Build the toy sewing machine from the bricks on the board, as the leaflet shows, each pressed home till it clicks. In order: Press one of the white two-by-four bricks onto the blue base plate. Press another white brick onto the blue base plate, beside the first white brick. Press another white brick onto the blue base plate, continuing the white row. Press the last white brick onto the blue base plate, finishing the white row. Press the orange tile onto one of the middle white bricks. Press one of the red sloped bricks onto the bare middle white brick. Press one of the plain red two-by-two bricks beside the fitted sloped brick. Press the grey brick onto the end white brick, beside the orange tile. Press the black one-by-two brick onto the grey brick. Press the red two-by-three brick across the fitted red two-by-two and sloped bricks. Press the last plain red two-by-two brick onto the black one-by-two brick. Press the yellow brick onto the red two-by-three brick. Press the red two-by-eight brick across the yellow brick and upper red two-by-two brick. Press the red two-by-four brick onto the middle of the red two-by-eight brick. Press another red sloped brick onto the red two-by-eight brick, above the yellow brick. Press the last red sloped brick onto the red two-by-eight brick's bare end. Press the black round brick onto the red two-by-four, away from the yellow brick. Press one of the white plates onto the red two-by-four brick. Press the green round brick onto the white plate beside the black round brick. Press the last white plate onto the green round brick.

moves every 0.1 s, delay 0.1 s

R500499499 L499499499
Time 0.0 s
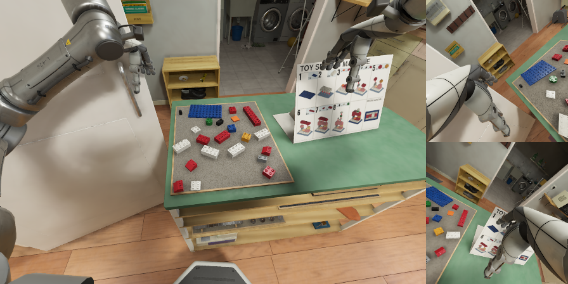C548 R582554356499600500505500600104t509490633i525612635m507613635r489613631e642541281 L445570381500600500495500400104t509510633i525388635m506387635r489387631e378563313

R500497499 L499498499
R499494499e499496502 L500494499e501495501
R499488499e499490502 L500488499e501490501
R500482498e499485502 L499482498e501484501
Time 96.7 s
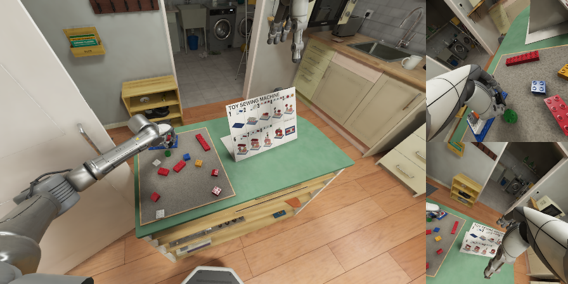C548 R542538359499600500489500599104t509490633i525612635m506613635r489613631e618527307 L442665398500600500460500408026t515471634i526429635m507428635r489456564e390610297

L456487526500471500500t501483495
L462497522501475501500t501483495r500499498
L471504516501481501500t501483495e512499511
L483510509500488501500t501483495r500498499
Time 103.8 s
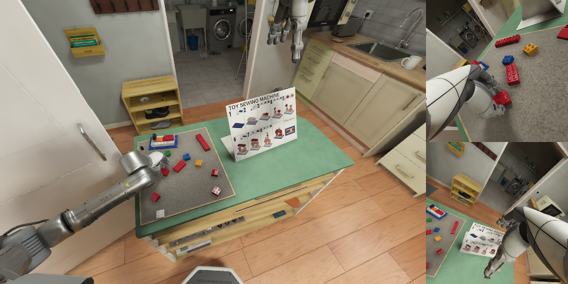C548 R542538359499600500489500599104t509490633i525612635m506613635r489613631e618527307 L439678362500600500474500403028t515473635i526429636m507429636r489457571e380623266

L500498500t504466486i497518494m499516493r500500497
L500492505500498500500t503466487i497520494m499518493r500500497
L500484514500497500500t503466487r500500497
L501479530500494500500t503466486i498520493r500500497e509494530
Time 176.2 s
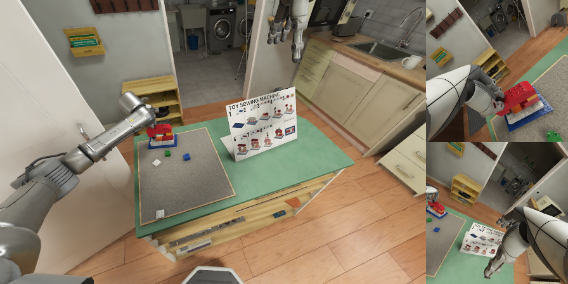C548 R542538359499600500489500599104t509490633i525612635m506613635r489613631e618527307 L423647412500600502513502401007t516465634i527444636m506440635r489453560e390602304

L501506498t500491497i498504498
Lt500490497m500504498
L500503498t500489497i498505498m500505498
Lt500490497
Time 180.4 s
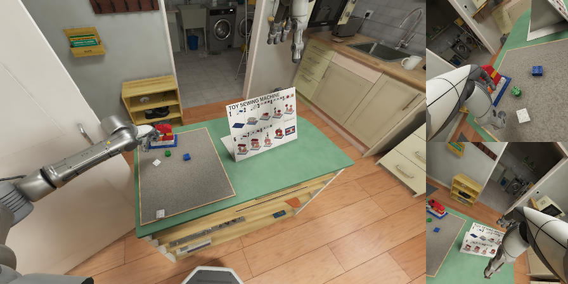C548 R542538359499600500489500599104t509490633i525612635m506613635r489613631e618527307 L427660384500600501453501412033t513485627i516419624m506453581r489457571e371601285

L502530483500510499500t499502501i500501499r500500499
L502521490500505499500t500500498i500502499r500501500
L501512495500502500500t501497496r500500501
Lt500499500i500501500
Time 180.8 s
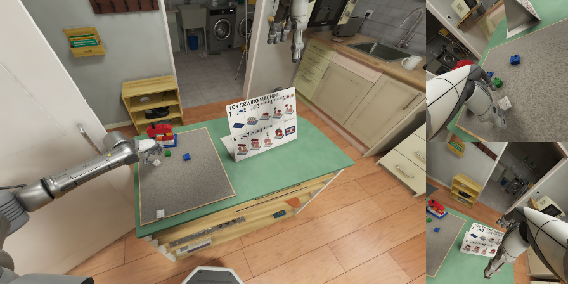C548 R542538359499600500489500599104t509490633i525612635m506613635r489613631e618527307 L428674377501600500440501420031t514483625i517420623m506453580r489457571e371603281

Lt500497501i501504499m500500499r500499499
L501499499t500498499i500499500m500500501r500500499
Lt500498499i500501500m500499500
Lt500496498i500503499m500500498r500500498
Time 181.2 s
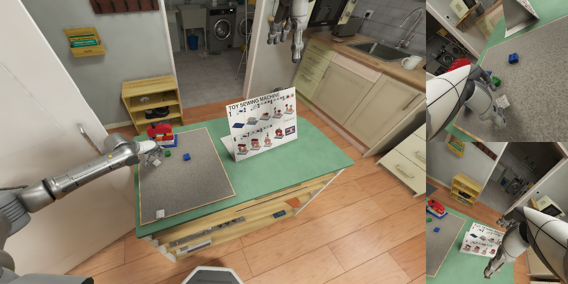C548 R542538359499600500489500599104t509490633i525612635m506613635r489613631e618527307 L428675376500600500439500421026t515479623i517421623m506453580r489456571e371604281

Lt500500499i500499500m500500501r500500501
Lm500500501
hold
hold
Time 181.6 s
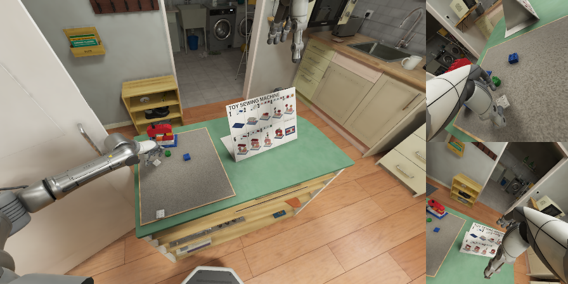C548 R542538359499600500489500599104t509490633i525612635m506613635r489613631e618527307 L428675376500600500439500421026t515479622i517420623m506453580r489457571e371604281

hold
L500511499
L500521498500501500500
L501519498
L501509499500500501500
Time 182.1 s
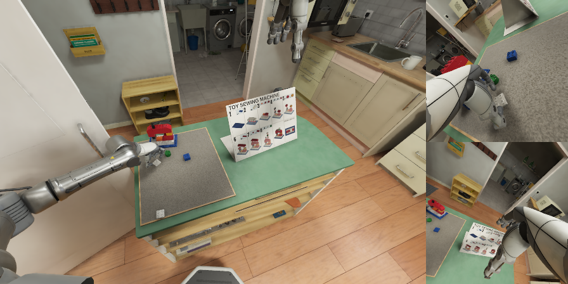C548 R542538359499600500489500599104t509490633i525612635m506613635r489613631e618527307 L428680376501600500439500421026t515479622i517420623m506453580r489457572e372606282

L501503499
hold
hold
hold
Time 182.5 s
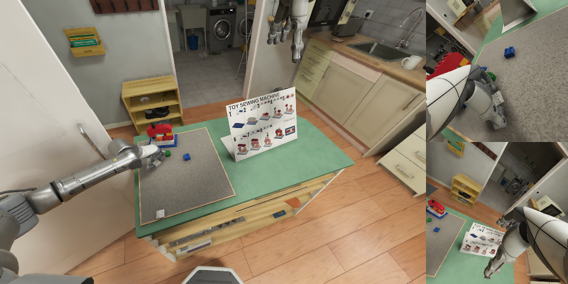C548 R542538359499600500489500599104t509490633i525612635m506613635r489613631e618527307 L428682376500600500439500421026t515479622i517420623m506453580r489457572e374607282

Lt500499500i500501500
Lt501495500i500505500
Lt502492500i501508500
Lt502489501i501510501
Lt500499500i500501500
Lt500497499i500504499m500500498r500500498
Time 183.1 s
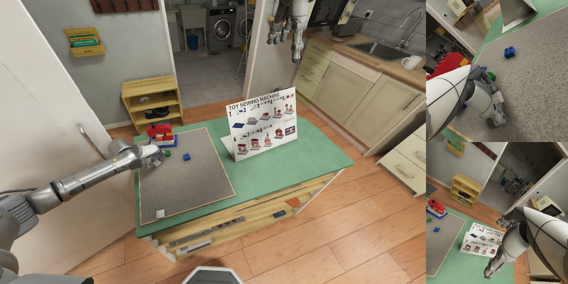C548 R542538359499600500489500599104t509490633i525612635m506613635r489613631e618527307 L428682376500600500439500421015t516472622i518427623m507453580r489457572e374607282

L500499499t500497498i501504498m500500496r500500497
Lt500494499i501506499r500500497
Lt500495499m500500497r500500497
Lt500495499m500500497r500500497
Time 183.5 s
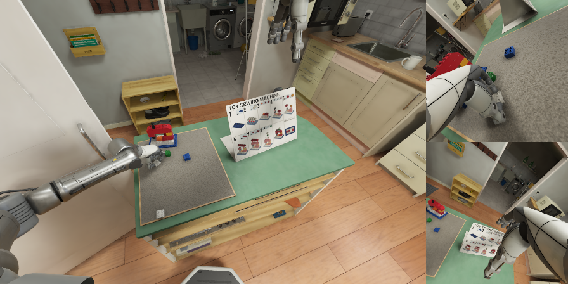C548 R542538359499600500489500599104t509490633i525612635m506613635r489613631e618527307 L428682376500600500439500421013t516471622i518429623m507453577r489456569e373607282

L501498499t500494499i500505499m500500497r500500497
L501491500500499500500t501493499i501506498m500500497r500500497
L501480503500498500500t501492498m500500497r500499497
L502466512500493499500t501491498i502508497m500500497r500499497
